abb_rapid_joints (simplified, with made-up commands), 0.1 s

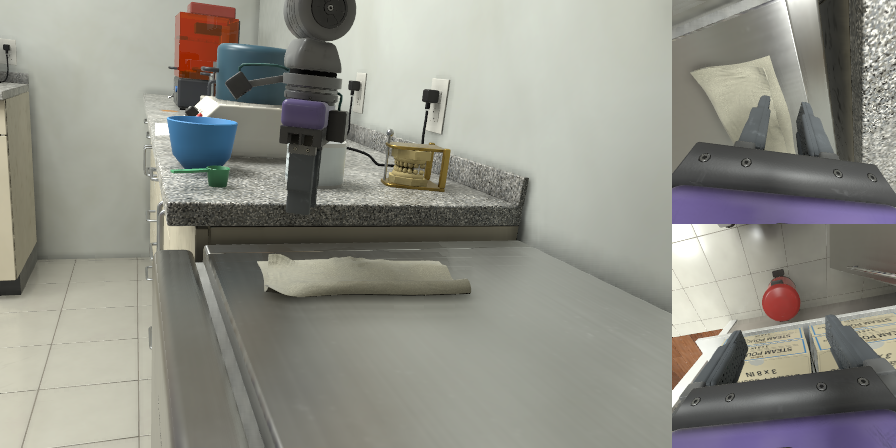R joints -36 39 -2 79 -16 74 40, 451 53 1071, 0 0 -100, 0 100 0, 94. L joints 70 8 -20 111 4 42 -29, 46 575 929, 1 -1 -100, -89 46 -1, 34. Torso joints 204. Camera 673 379 1082, -90 35 -26, 34 94 10
T_ROB_R: MoveAbsJ [-35.7,38.7,-2.5,79.3,-15.7,74.0,39.5], v10, fine, tool0;
T_ROB_R: g_MoveTo 94.0;
T_ROB_L: MoveAbsJ [69.8,7.9,-19.6,111.2,4.0,41.9,-28.5], v10, fine, tool0;
T_ROB_L: g_MoveTo 33.8;
Set_torso [204.2];

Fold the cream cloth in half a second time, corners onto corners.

T_ROB_L: MoveAbsJ [71.0,10.4,-18.4,105.7,4.5,45.5,-37.9], v300, fine, tool0;
